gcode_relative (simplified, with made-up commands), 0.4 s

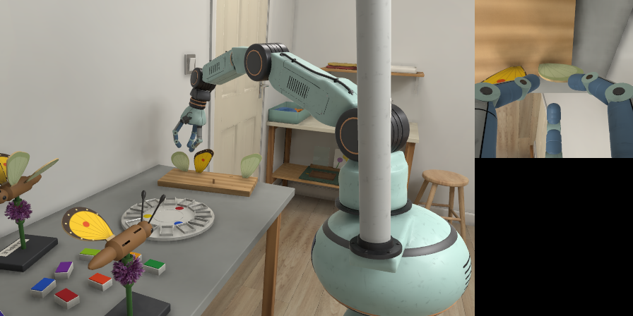R 668 -240 922, 22 10 -97, 95 -23 19, 38, tips 0 -27 146, 24 14 146, -23 13 147. Base. Camera -196 882 1299, 48 -83 -29, -86 -51 4

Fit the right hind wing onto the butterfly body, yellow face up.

G91 G1 X4.2 Y4.0 Z-21.9 A-1.1 B0.2 C0.0 S23.9
M100 (thumb) 0.0 8.7 0.0
M100 (index) -6.5 -3.4 0.1
M100 (middle) 6.4 -4.4 0.1
